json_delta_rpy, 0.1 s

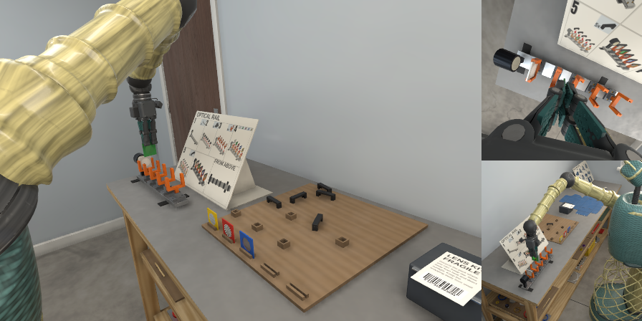R 754 247 1052, -2 0 -100, -30 -95 1, 2. Base. Camera -7 -617 1284, 81 50 -30, 50 -86 -8

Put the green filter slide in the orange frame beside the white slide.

{"arm": {"position": {"x": 1.9, "y": 4.3, "z": -4.3}, "rotation": {"roll": -0.1, "pitch": 0.5, "yaw": -1.1}, "grip": 0.00}}
